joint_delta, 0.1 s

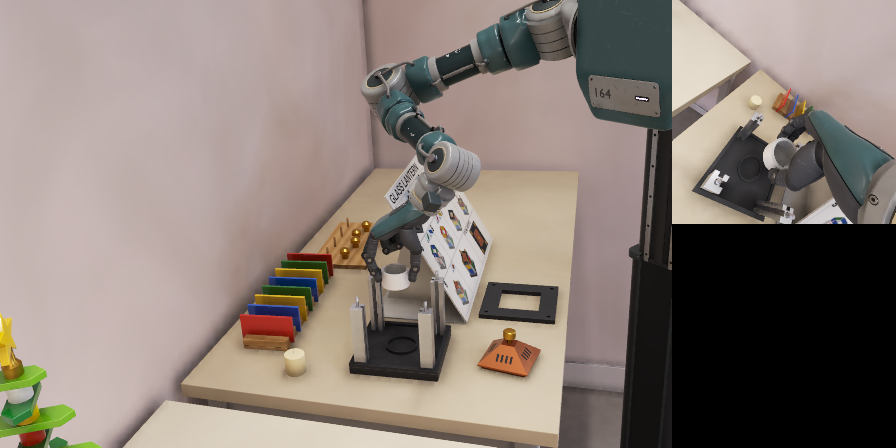R joints 61 49 -93 122 29 -101 124, 447 -177 166, 1 0 -100, 67 -74 1, 43, tips 15 16 125, 24 73 126, 6 75 125, -10 42 56, -22 41 51. Torso joints 866. Base. Camera 1084 771 714, -45 -81 -36, -85 52 -9

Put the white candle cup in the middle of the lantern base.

R472485478458467537512485t500513498i499494499m501494499r500501499l500500500 B500500500
